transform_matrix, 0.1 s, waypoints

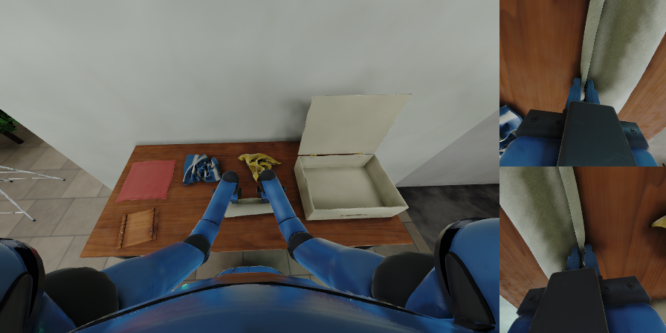R 514 -102 13, 0 0 -100, 100 0 0, 12. L 512 67 13, 0 0 -100, -100 0 0, 12. Base. Camera 103 -3 874, 60 -2 -80, -4 -100 0
right matrix: 0.000 1.000 0.002 0.514 1.000 0.000 0.003 -0.102 0.003 0.002 -1.000 0.013; gripper: 0.012
left matrix: -0.001 -1.000 0.002 0.512 -1.000 0.001 -0.001 0.067 0.001 -0.002 -1.000 0.013; gripper: 0.012
base: 0.000 0.000 0.000

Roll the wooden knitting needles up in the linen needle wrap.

right matrix: 0.002 1.000 -0.012 0.509 1.000 -0.002 -0.002 -0.102 -0.002 -0.012 -1.000 0.010; gripper: 0.009
left matrix: -0.001 -1.000 -0.001 0.508 -1.000 0.001 -0.013 0.067 0.013 0.001 -1.000 0.009; gripper: 0.009
